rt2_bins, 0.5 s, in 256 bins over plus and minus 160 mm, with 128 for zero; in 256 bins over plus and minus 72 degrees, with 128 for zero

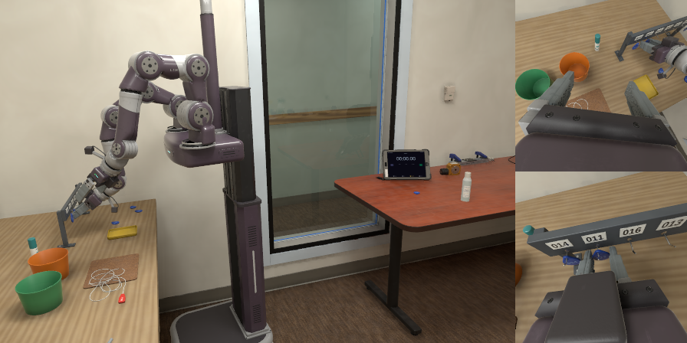R 539 -155 148, 84 -11 -54, -12 -99 1, 31. L 441 156 319, 58 -41 -70, -61 -79 -4, 94. Base. Camera 322 1496 710, -33 -90 -27, -93 36 -5

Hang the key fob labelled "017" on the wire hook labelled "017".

0 119 129 131 131 155 129 181 128 128 128 128 128 128 0 128 128 128
